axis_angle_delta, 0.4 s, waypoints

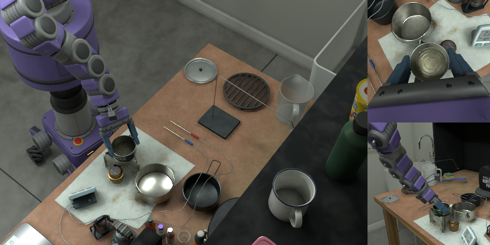R 584 -97 969, 63 -13 -77, -20 -98 0, 80. Base. Camera 1352 -549 2306, -43 40 -81, 66 75 2

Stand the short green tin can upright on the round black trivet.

position: -0.3 2.2 3.4; rotation: 0.01 0.00 1.00 1.3; gripper: 7.0
base: 0.0 0.0 0.0
